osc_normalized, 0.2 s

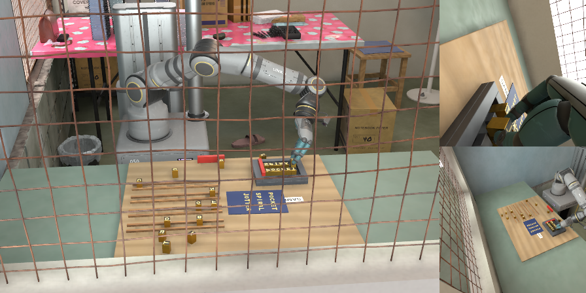R 374 410 57, 16 -46 -87, 98 -1 19, 4, tips 13 27 104, 13 51 105, 5 38 53. Base. Camera 1624 114 743, -89 7 -45, 8 100 -1

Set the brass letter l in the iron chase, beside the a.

[-0.012, 0.001, -0.018, 0.001, 0.015, 0.000, 1.00, 0.000, 0.000, 0.000, 0.000, 0.000, 0.000, 0.000, 0.000, 0.000, 0.000, 0.000, 0.000]
